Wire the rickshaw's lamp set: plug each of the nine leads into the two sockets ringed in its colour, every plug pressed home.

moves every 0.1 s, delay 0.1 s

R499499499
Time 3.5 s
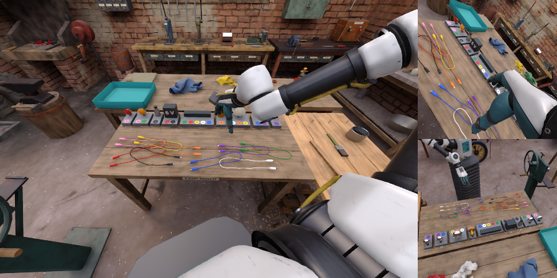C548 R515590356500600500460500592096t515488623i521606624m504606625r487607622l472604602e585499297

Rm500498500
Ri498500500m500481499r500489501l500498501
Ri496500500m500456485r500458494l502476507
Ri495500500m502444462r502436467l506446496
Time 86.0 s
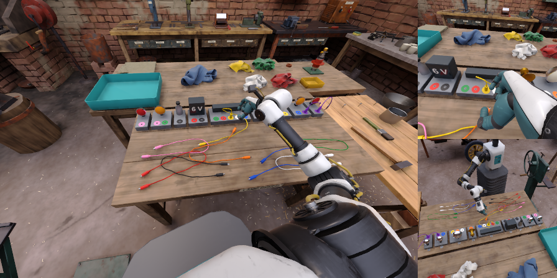C551 R539614385447585505512501599027t516518607i516577608m506543574r490540566l478539559e594600287

B491514543
B488518555
R498497498 B485520565
B484522573
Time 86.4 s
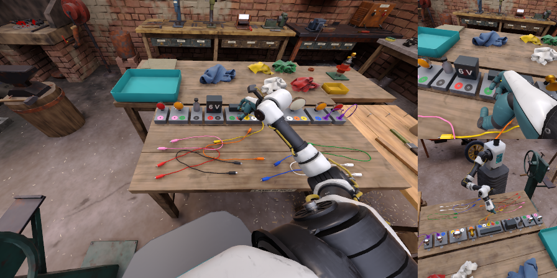C551 R538614384447585505512501599027t516518607i516577608m506543574r490540566l478539559e597600286

B483523575
B483524576
B484522572
B486520565
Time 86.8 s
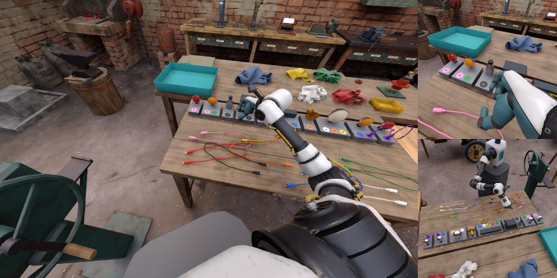C551 R539614385448585506512501599027t516518607i516577608m506543574r490540566l478539559e595600288

B488517555
B491513543
B494508528
B498504513
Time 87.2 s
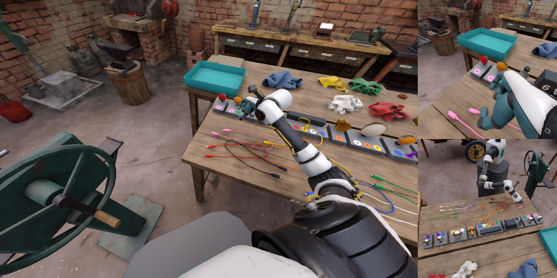C551 R539614385448585506512501599027t516518607i516577608m506543574r490540566l478539559e596600288

hold
hold
hold
hold
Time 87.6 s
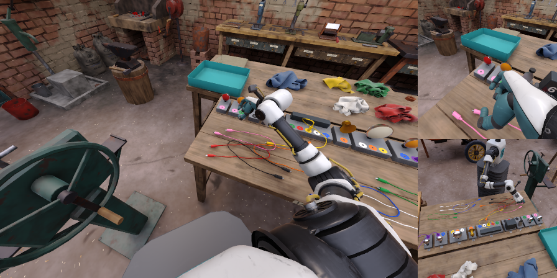C551 R539614385447585505512501599027t516518607i516577608m506543574r490540566l478539559e595600287

hold
R500507498
R501517499500498500500
R502527499500497500500
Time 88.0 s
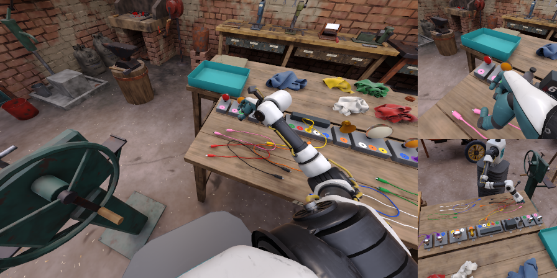C551 R539616385447585505511501599027t516518607i516577608m506543574r490540566l478539559e595600287

R502529500501496500500
R501530499501496500500
R501526499
R501519498
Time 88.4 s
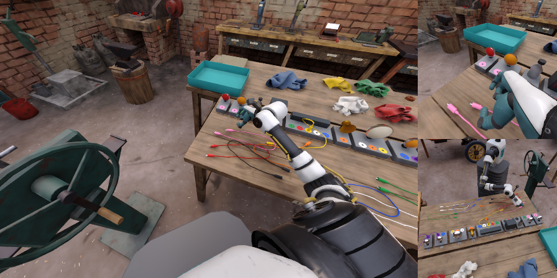C551 R540629385447585503506500600027t516518607i516577608m506543574r490540566l478539559e593605284

R501513498
R500506499
hold
hold
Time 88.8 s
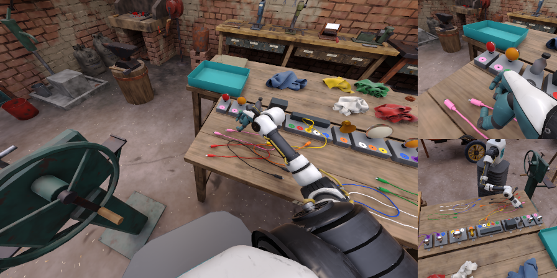C551 R540634385447585503506500600027t516518607i516577608m506543574r490540566l478539559e591607282

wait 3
R499497499
hold
R500497499
hold
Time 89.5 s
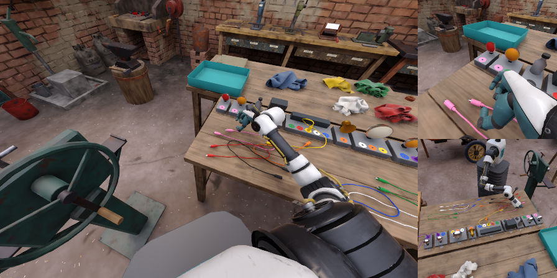C551 R540634385447585503506500600027t516518607i516577608m506543574r490540566l478539559e591607283

hold
R493508499t501505500i501494500
R487517500i501490500
R484522500i501495500
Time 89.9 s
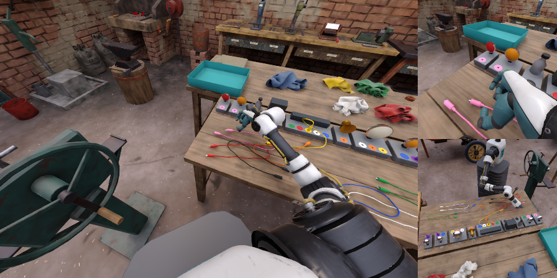C551 R540635385447585503506500600026t516518607i516576608m506543574r490540566l478539559e590608282

R486522500t500502500i501495500
R490519499500501499500
R494516499t500501500
R496511499t501503500i500499500
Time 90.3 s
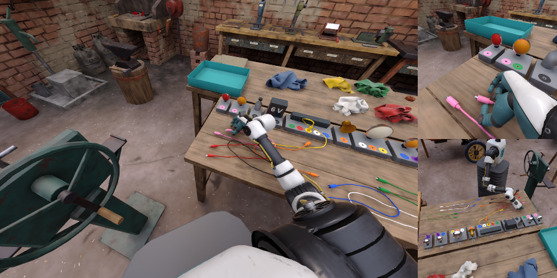C551 R535644385447585503506500600018t517523607i518568608m506543574r490540566l478539559e580616281

R497507499t501504500
R498502499t500501499i500498499
Rt500506498i501493497m500500498r500500498l501501498
Rt500510496i502489495m500500497r500500497l501501497
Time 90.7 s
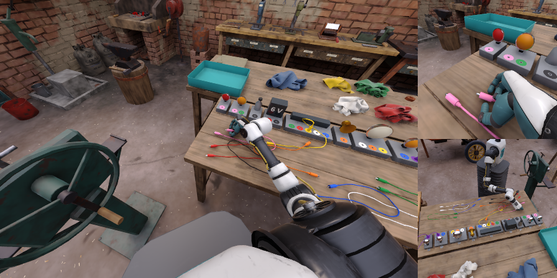C551 R533648385448585503507500600014t518526607i518566608m506543574r490540566l478539559e577618281

Rm500500497
Rt500497502i499506503m500500502r500500502l500500502
Rt500494503i498509504m500500502r500500502l500500502
Rt500497502i499502503
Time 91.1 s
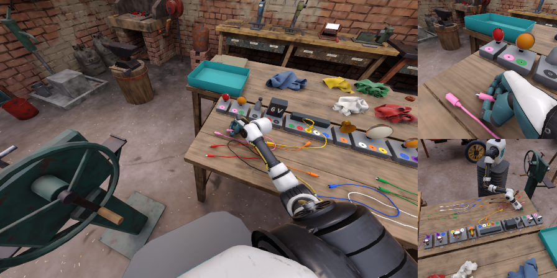C551 R533648385448585503507500600006t518531605i518561606m507543572r490540564l479539558e577618281

Rt500501500i500496500m500500498r500500498l500500499
Ri501494499m500500497r500500497l500500497
Rm500500497
Rt500502499i500498499m500500497r500501497l501501498
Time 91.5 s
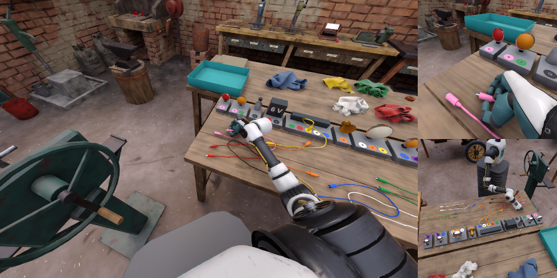C551 R533648385448585503507500600007t518530606i518561607m507543571r490540564l478539557e577618281

Ri500498500
Rt500502500i500498500r500501498l500501499
Ri500498500m500501499l500500499
Rt500502500i500497499m500501499l500500499
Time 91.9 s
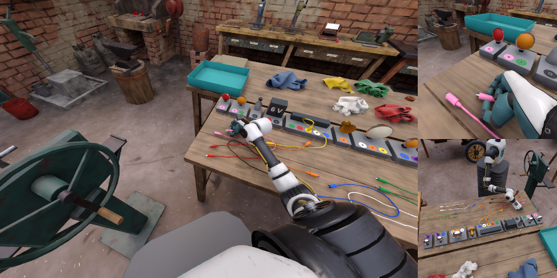C551 R533648385448585503507500600004t518532605i518559607m507543568r490541561l479540555e577618281

R500494500t501504498i501495498r500500499
R500487502501499499500t501508496i502492496m500500498r500501498l500500499
R500480505504496496500t501509496i502491496m500500497l500501498
R501478509507492491500t501510496i502490495r500501497
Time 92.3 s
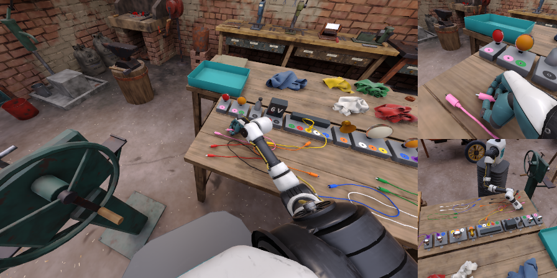C551 R534645386448586504506499600002t518534605i519557607m507544566r490542559l478541554e578617282

R502479513511489485500m500501498l500501498
R502481517515486481500m500501498
R501484518518483478500t501511494i501489494r500501499
R501486519519481476500
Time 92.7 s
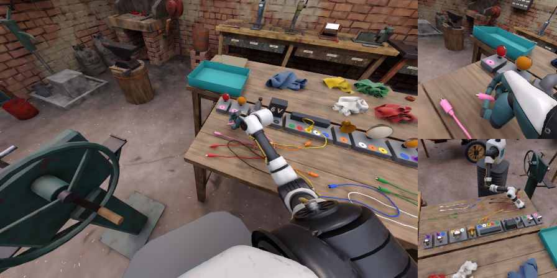C551 R535639391464593510490486598002t518534606i520557607m507545564r490542557l478542552e575616286

R502489517519481476500t501512493i500488493l500500499
R502489517519481476500
R502490516519482476500
R502491516519482476500
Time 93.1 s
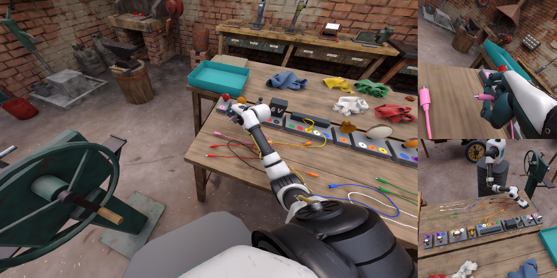C551 R537635400491595529457469585001t516534606i526555607m507545563r490543556l478542551e570616290

R503491515520481476500t504512493
R503492516520481476500
R503491516519481476500t505512493
R503492517519481476500
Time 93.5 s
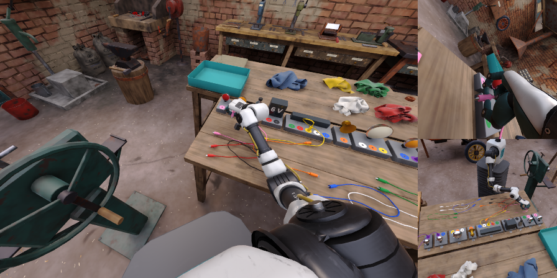C551 R539631409512581558423470557000t515535606i527555607m507545563r490543556l478542551e567616293

R505493519518482477500t506512493i494489493
R506496519517484479500
R506497518514486482500
R506501515511489486500
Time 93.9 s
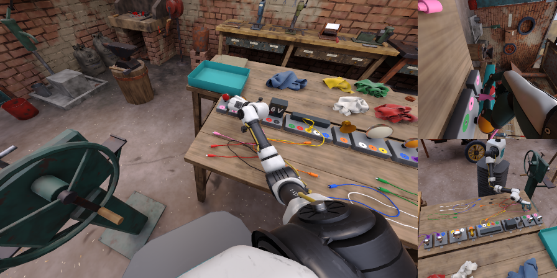C551 R541629417517562577407484533001t517534606i523556607m507545563r490543556l478542551e567614295

R505502513507493491500t504513493i499488493
R504504511504496495500
R502502507502498498500
R501500503t502512493i502490494
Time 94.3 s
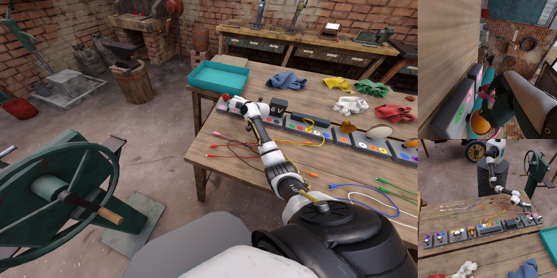C551 R543630424516550585402495521002t521534606i518557608m507545563r490543556l478542551e565611300

hold
hold
R500498498500500499500
Rt499511494
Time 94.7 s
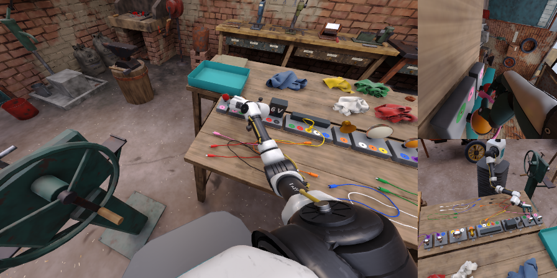C551 R544630425515549586402495520002t522535606i518557608m507545563r490543556l478542551e565610300

R499498498
hold
hold
R500498500501494497500
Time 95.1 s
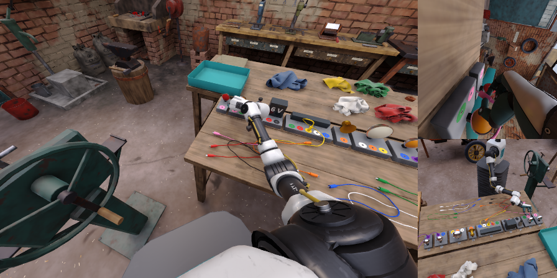C551 R544630424516549586402496520002t522535606i518557608m507545563r490543556l478542551e565611300

R500498502502489493500
R501497503503485491500
R500498501503484492500t498511495i502489493
R500499501503487494500
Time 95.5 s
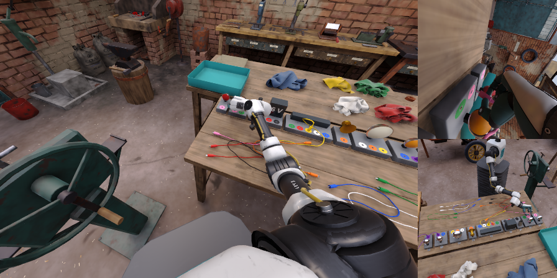C551 R544630426508546588400504507002t522535606i518557608m507545563r490543556l478542551e566607303

R499501501501492496500t498513494i503487492
R499501500
R499502499500499499500
R499503498
